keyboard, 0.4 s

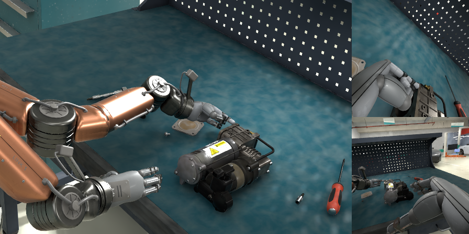R -23 697 866, 2 51 86, 98 -18 8, 81, tips 13 -10 103, 18 89 104, 3 90 105, -11 90 102. L 214 796 1230, 88 18 -44, -32 -46 -83, 0, tips 18 -37 67, 15 -37 104, 5 -37 63, -9 -34 56. Camera 874, 5 54 84, 100 -9 0

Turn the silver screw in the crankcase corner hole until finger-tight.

L> a3 f11 s2 index 0 -3 1
